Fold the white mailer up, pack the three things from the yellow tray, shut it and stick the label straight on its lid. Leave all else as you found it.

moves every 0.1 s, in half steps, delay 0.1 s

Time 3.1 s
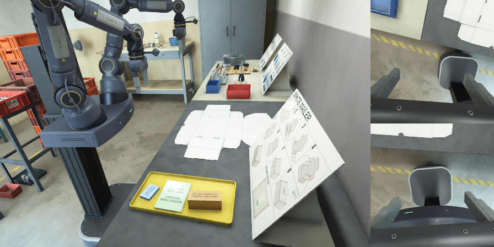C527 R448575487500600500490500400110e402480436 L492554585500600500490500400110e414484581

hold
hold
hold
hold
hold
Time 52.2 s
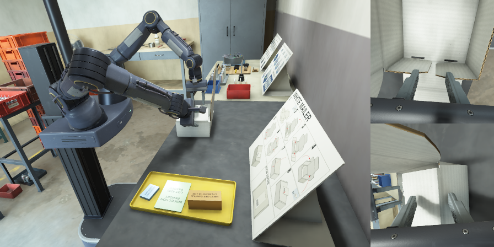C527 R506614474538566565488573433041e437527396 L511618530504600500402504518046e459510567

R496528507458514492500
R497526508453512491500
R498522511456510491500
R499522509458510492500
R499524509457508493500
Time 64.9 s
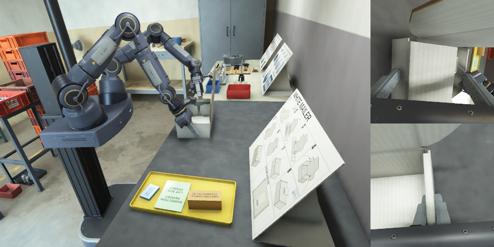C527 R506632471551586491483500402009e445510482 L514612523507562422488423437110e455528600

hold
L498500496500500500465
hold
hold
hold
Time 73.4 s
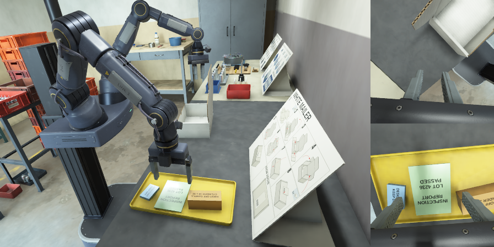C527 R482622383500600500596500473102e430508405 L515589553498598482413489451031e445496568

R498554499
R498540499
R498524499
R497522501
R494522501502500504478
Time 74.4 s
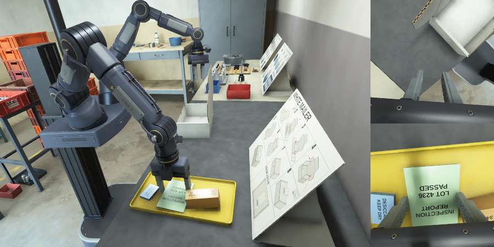C527 R483633382505600498596494473082e433514402 L514589554498598482413489451031e446496568

hold
hold
R491506506
R495490508505500510522
R510474514503504507500
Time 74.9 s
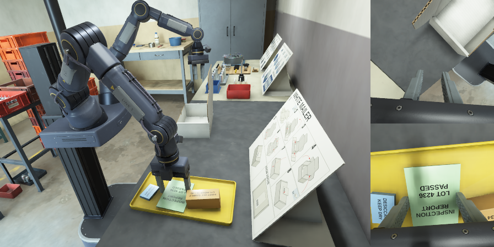C527 R482634383502600499596498473079e434515403 L515589553498598482413489451031e446497568

R515468521501508503500
R510480518502506501500
hold
R500498500
hold
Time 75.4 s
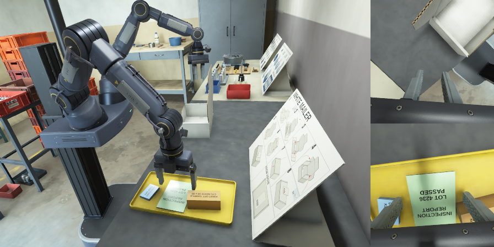C527 R484629386500600500595500469104e434513405 L515589553498598482413489451031e445496568

hold
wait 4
R496498502
hold
hold
hold
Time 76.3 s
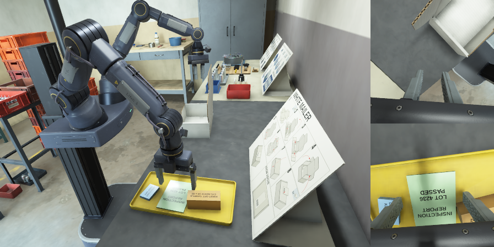C527 R484629386500600501595500469104e434513405 L515589553498598482413489451031e445496568

R500512500500498500500
R501524503
R501528503500498500500
R499520502
R497512501
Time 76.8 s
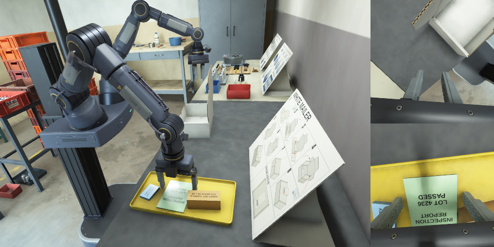C527 R485634386500600501596500470104e436515404 L515589553498598482413489451031e445496568

R497510501498500499477
hold
R496502502
hold
hold
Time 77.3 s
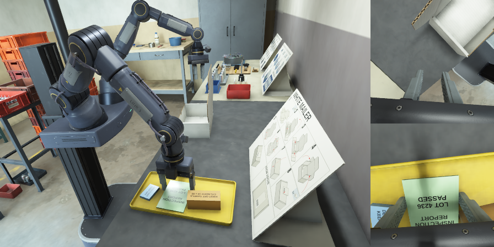C527 R484635386500600500596500470089e437517404 L515589553498598482413489451031e445496568

hold
R497490501
R498476503501500498490
R500450514
R500434533500502500500
R502436570499516502500
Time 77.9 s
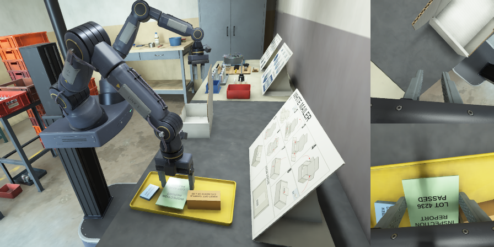C527 R485630387501600501595499470089e435513405 L515589553498598482413489451031e445496568

R504450600499532502500e504452567
R504460615500544500500e509456575
R504464619502550501500
R502466618502552501500
R502466618500556500500
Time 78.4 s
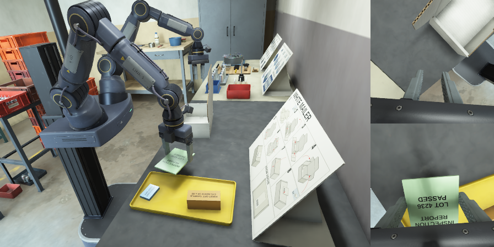C527 R486616416500600500579500439089e434498425 L515589553498598482413489451031e446496568

R504464622500560500500
R507466619502558501500
R511472619502558501500
R519480617500558500500
R531486618500558500500
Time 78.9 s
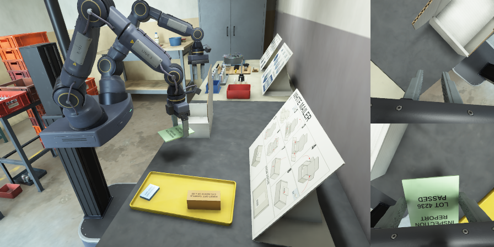C527 R489609446500600500541500409089e434493443 L515589553498598482413489451031e446496568

R538492618501556498500
R541496617501552498500
R540496614503546499500e520534587
R541496613503532499500
R543498614500520500500
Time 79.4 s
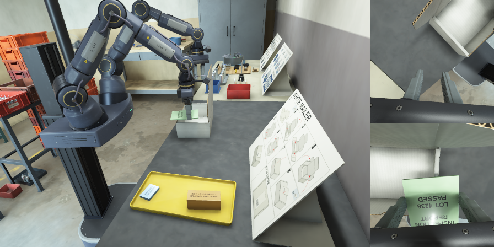C527 R499607477500600500492500400089e439498466 L515589553498598482413489451031e445496568

R543508611
R537524600501502498500
R523562567
R513596532
R505602508
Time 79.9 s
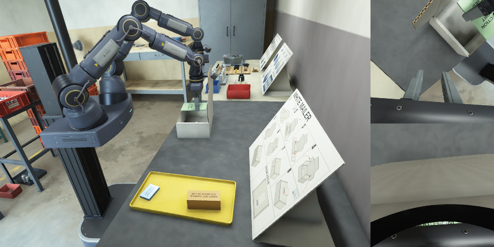C527 R510613505500600500482500402089e446513484 L515589554498598482413489451031e445496568

R500588500
R499560497
R498540496
R499520497
R498512496500500500514
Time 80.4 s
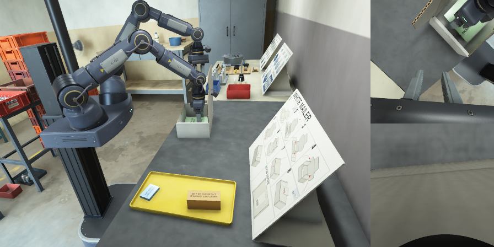C527 R511634506501600500483500402089e452525486 L515589554498598482413489451031e445496568

hold
R498500499
R498500499
hold
hold
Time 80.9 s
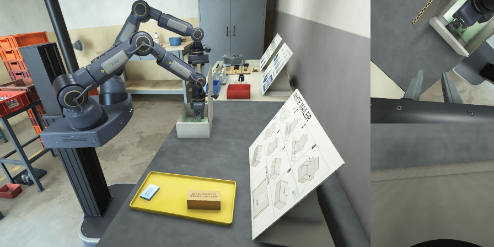C527 R511636506500600500483500402103e453527487 L515589554498598482413489451031e445496568

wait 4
R496498495
hold
hold
R499498497
hold
R498496499
R498486499
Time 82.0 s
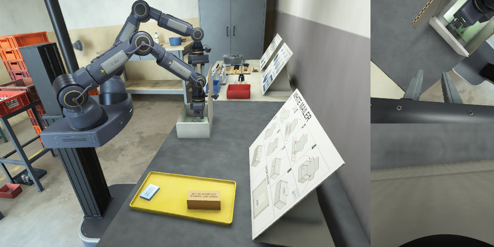C527 R511636505500600500483500402103e453526486 L515589554498598482413489451031e445496568

R496468500
R494442498
R493420500
R491400499
R488396490
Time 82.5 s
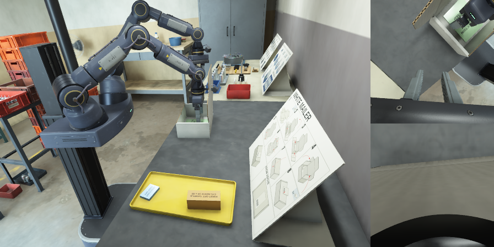C527 R510624506501600500482500402103e449519485 L515589554498598482413489451031e445496568

R479412463
R471434431500500500460
R464466408500500500460
R462490397500500500460e479458451
R461502391
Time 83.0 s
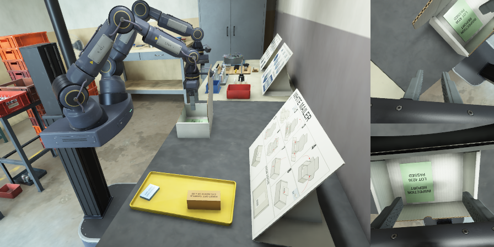C527 R504604493501600500483500402103e440502475 L515589554498598482413489451031e445496568

R461502391500498500460
R460502393498498499472
R459502390
R465500392
R472500392500498500500
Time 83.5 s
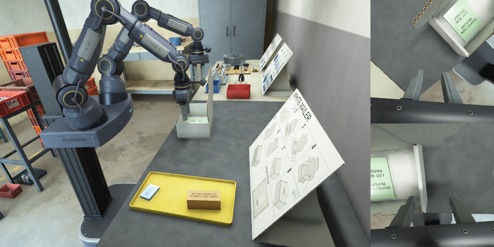C527 R493605464502600500484500401057e434493459 L515589554498598482413489451031e445496568

R485498388
R499496387498498499500
R512494386499498497500
R518492388
R521492387498498499500
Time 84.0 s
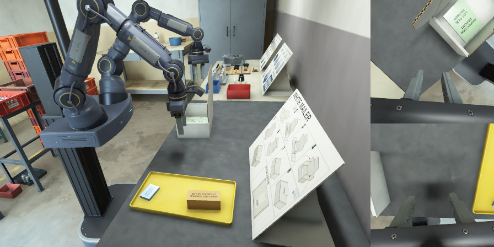C527 R491605434503600500485501401057e432492442 L515589553498598482413489451031e445496568

R522492388498498499500
R522492393
R521492387499498497500
R521492387
R520492389e523540458
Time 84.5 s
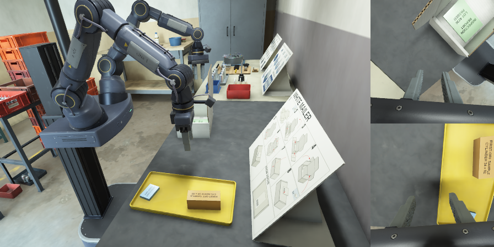C527 R497603403504600500487501401057e436498428 L515589553498598482413489451031e445496568

R521494390
R520492392499498497500
R517494408
R512494429
R507496464498500499500
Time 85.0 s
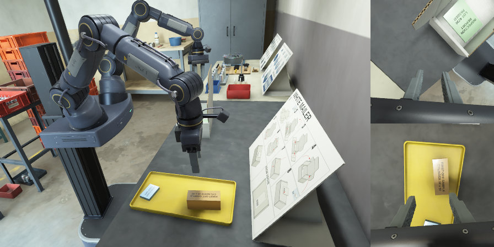C527 R503601372505600501488501401057e441513414 L515589553498598482413489451031e445496568

hold
hold
hold
hold
hold
R498498503
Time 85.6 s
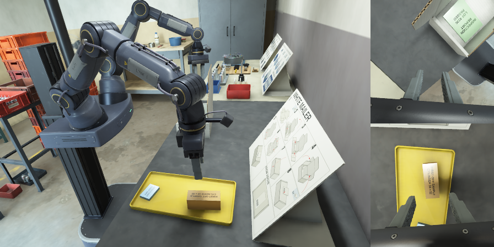C527 R503601369505600500488500401057e441513413 L515589553498598482413489451031e445496568

R500496504
hold
hold
hold
R499522502
R501550503
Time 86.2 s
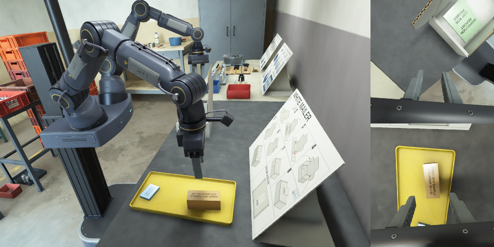C527 R504601370505600500488500401057e441513413 L515589553498598482413489451031e445496568

R503576502
R504590500
R503590499
R502584501
R502558501499502497500
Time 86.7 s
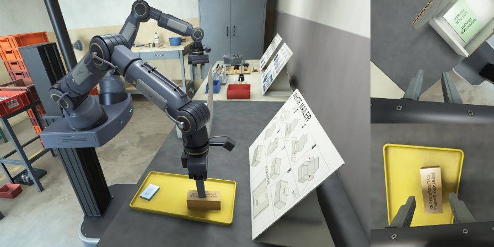C527 R505621370505600500489500401057e447523411 L515589553498598482413489451031e445496568

R499536502
R496520502
R497510501
hold
R499500502
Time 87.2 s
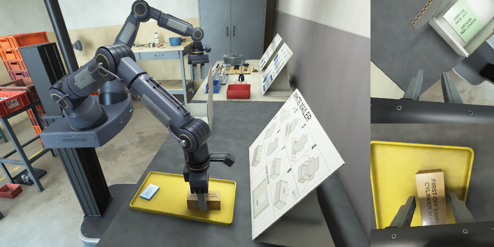C527 R505631370506600500488500401057e449529409 L515589553498598482413489451031e445496568

R499498502500500500473
hold
R497498501
R497500501
hold
hold
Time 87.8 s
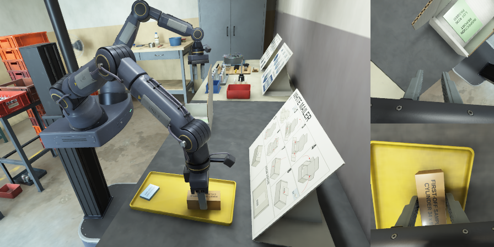C527 R505631370506600500488500401040e449529409 L515589553498598482413489451031e445496568

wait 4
R499486502
R497472505
R495448516
R490430534
R484432568
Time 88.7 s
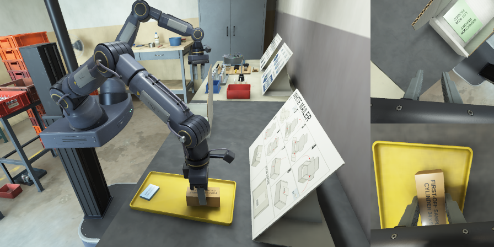C527 R505625372506600500488500401040e446521412 L515589553498598483413489451031e445496568

R477448597
R475462612e485436564
R473468616500502500500
R473470616
R473470616502502501500
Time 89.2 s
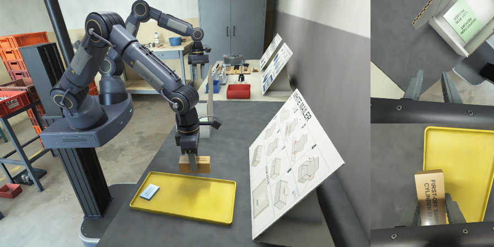C527 R499614399506600499487500401040e440503428 L515589553498598482413489451031e445496568

R471470615502502501500
R471470615500502500500
R472472613500502500500
R473472616502502501500
R478472615500502500500
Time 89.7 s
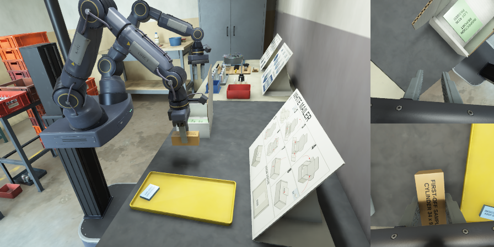C527 R493607427506600499485500401040e434494441 L515589553498598482413489451031e445496568

R484474616500502500500
R502482615
R519490615502502501500
R532492616e520520575
R536496614e523526575
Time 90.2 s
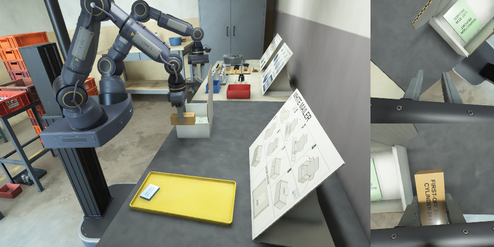C527 R492603459506600499483500401040e431491457 L515589553498598482413489451031e445496568

R538504610
R536520602
R525556571
R513590535
R505598510
